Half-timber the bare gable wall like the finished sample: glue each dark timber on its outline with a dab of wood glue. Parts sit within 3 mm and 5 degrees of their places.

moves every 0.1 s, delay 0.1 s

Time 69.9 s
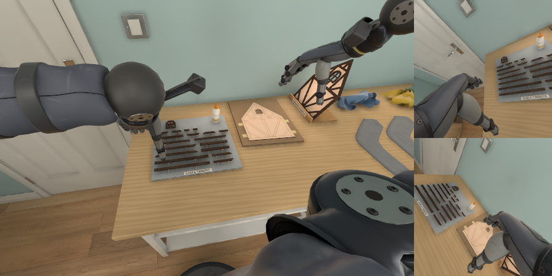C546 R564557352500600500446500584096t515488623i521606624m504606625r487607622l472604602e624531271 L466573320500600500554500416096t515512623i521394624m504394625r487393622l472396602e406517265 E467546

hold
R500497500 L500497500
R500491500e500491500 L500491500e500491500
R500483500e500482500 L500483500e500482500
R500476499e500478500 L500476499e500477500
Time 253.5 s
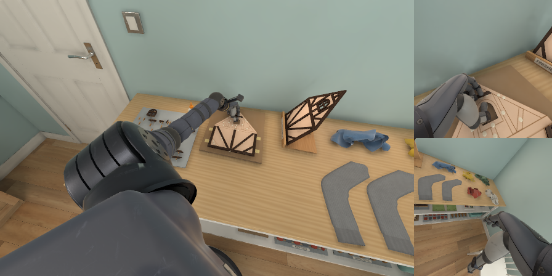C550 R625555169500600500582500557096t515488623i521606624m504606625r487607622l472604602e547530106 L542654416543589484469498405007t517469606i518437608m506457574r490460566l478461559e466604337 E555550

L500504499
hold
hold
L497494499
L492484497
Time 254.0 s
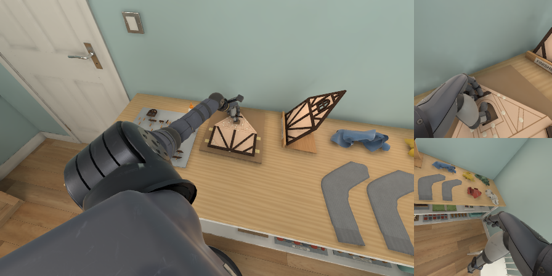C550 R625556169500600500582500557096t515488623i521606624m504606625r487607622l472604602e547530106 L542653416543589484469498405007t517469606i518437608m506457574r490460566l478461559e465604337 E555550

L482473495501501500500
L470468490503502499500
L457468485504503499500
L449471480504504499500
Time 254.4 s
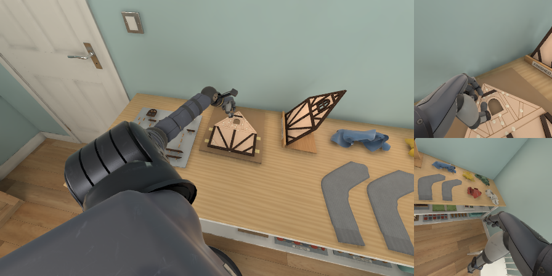C550 R625556169500600500582500557096t515488623i521606624m504606625r487607622l472604602e547530106 L530641412543589486467502406007t517469606i518437608m506457574r490460566l478461559e449603334 E555550

L444476478503504500500
L442481476503503500500
L441486475503502500500
L440489474503502500500
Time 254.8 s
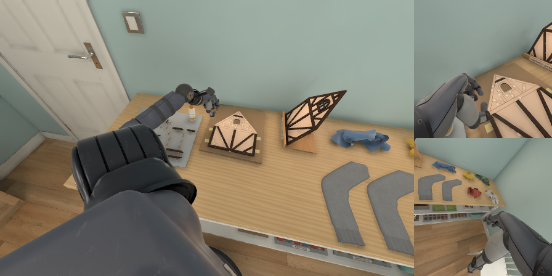C550 R625555169500600500582500557096t515488623i521606624m504606625r487607622l472604602e547530106 L502631401543590490463507408007t517469606i518437608m506457574r490460566l478461559e424598323 E555550

L439493474503501501500
L439496474503500502500
L439500473502499503500
L439503473501498504500
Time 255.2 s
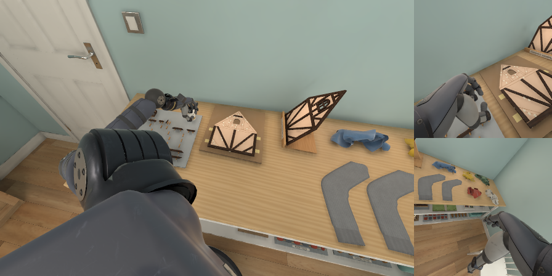C550 R625555169500600500582500557096t515488623i521606624m504606625r487607622l472604602e547530106 L476630389540592494463510408007t517469606i518437608m506457574r490460566l478461559e410596303 E555550

L439506472501497504500
L440509472501496504500
L441512472501495505500e497503452
L443515472500495506500e503506455
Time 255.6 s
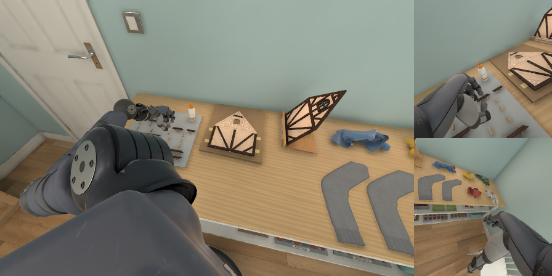C550 R625556169500600500582500557096t515488623i521606624m504606625r487607622l472604602e547530106 L453633379534594498467510406007t517469606i518437608m506457574r490460566l478461559e405595282 E555550

L446520472500494507500e510511458
L448525473500494508500e512511462
L456528475499494508500
L465528480499494507500
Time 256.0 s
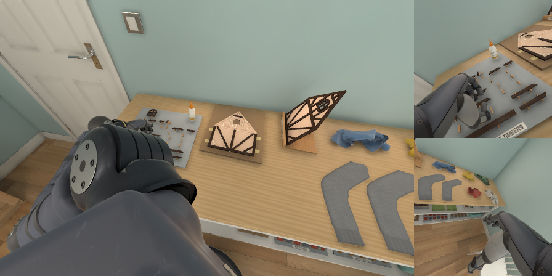C550 R625556169500600500582500557096t515488623i521606624m504606625r487607622l472604602e547530106 L431643367524597500475507403007t517469606i518437608m506457574r490460566l478461559e409599265 E555550

L476524486499496505500
L485520491500498503500
L493512496500499502500
L498504499
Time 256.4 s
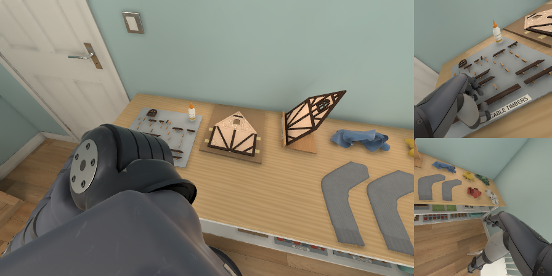C550 R625556169500600500582500557096t515488623i521606624m504606625r487607622l472604602e547530106 L423652363519598501479505402007t517469606i518437608m506457574r490460566l478461559e410600261 E555550

hold
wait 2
L500503500500500499500
L500506501
L500508501
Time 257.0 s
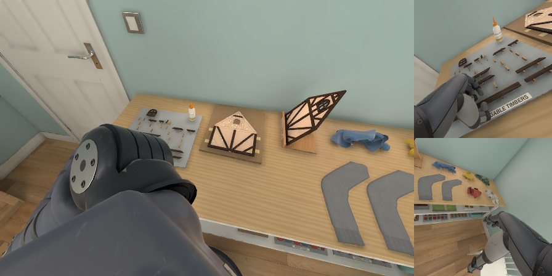C550 R625556169500600500582500557096t515488623i521606624m504606625r487607622l472604602e547530106 L423653363520598501479505402007t517469606i518437608m506457574r490460566l478461559e411600261 E555550

L500507500
L500504500
hold
hold
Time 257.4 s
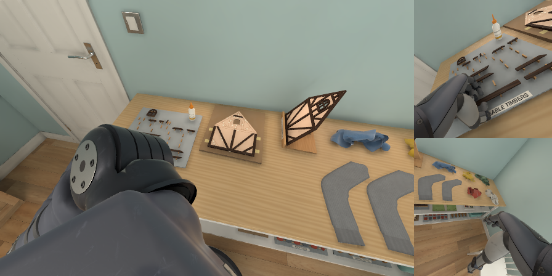C550 R625556169500600500582500557096t515488623i521606624m504606625r487607622l472604602e547530106 L423655363520598501479505402007t517469606i518437608m506457574r490460566l478461559e411601261 E555550

Lt500498500i500505500
Lt500497500
Li501505500
Lt500497500i501506500
Li501506500
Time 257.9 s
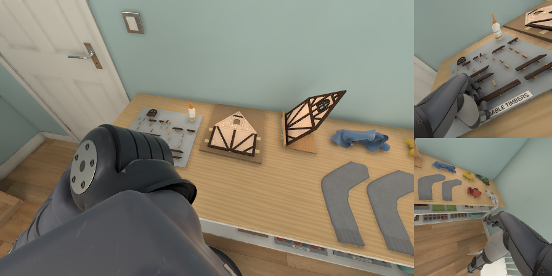C550 R625556169500600500582500557096t515488623i521606624m504606625r487607622l472604602e547530106 L423655363520598501479505402002t517466606i519442608m506457574r490460566l478461559e411601261 E555550

Lt500499500i500503499
Lt500499499i500502498m500500499r500500499
Lm500500497r500500497l501500498
Lt501497498i501504498
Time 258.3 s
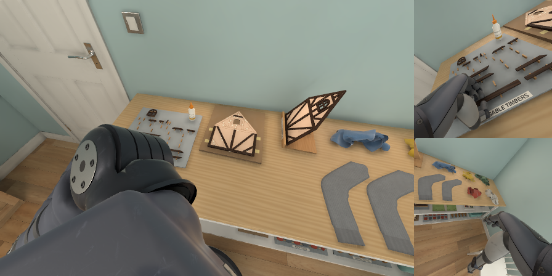C550 R625556169500600500582500557096t515488623i521606624m504606625r487607622l472604602e547530106 L423655363520598501479505402001t517467607i518444608m506456573r490460565l478461559e411601261 E555550

Lm500500497r500500497l501500497
Lm500500497r500499498
hold
Lr500499499l500499499
L501499500
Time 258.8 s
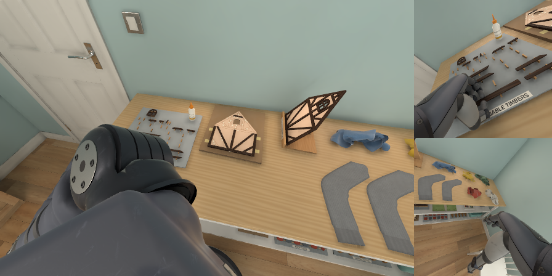C550 R625556169500600500582500557096t515488623i521606624m504606625r487607622l472604602e547530106 L423655363520598501479505402001t518466607i519444608m506456569r490459562l479461556e411601261 E555550

L502494501
L506487502
L517482505
L530482509
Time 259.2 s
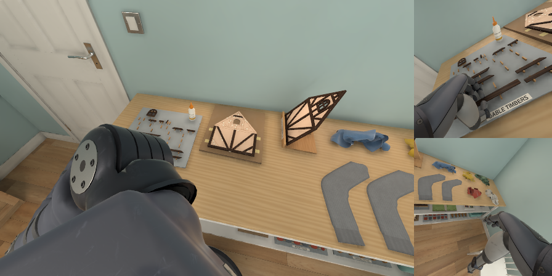C550 R625556169500600500582500557096t515488623i521606624m504606625r487607622l472604602e547530106 L425651364520598501479505402001t518466607i519444608m506456569r490459561l479460555e410600261 E555550

L544484513500501499500
L555487516
L560491518500501499500e515520526
L562493519e519522530
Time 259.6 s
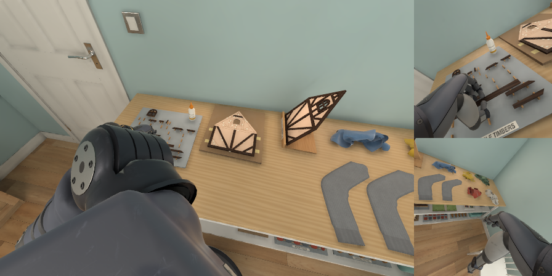C550 R625556169500600500582500557096t515488623i521606624m504606625r487607622l472604602e547530106 L448645370521598501478505403001t518466607i519444608m506456569r490459561l479460555e414606270 E555550

L562494519500501500500e521522534
L562496518500502500500e524521535
L562498518
L562499519500501499500
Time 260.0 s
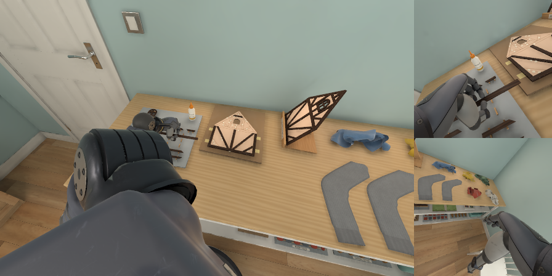C550 R625555169500600500582500557096t515488623i521606624m504606625r487607622l472604602e547530106 L472643377521598500476505403001t518466607i519444608m506456569r490459561l479460555e424614285 E555550

L562500519
L563501518500501499500
L563503518
L562504518500501500500
